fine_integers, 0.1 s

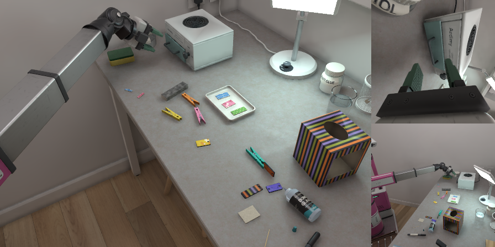R 101 1058 93, 55 55 -63, 44 46 78, 51. Camera 541 66 690, -24 69 -69, 96 28 -6
10072,105824,9348,9660,23831,11288,5102

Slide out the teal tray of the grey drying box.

10402,106013,8965,9656,23828,11291,2302
